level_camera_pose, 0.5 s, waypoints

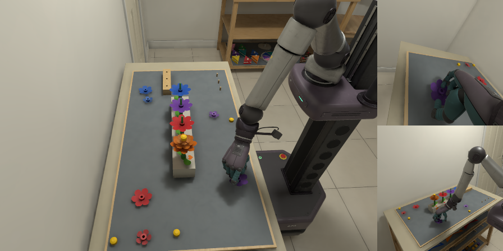R 192 774 492, 9 98 -18, -54 -10 -84, 18, tips 18 23 106, 17 69 107, 6 44 66, -10 41 59, -22 41 53. Base. Camera 819, 1 72 70, 100 -2 0
R548694373509598482446490416018t500500500i500500500m500500500r500500500l500500500 B500500500

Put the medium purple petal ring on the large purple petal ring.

R528665397505598480431490429015t500502499i501496499
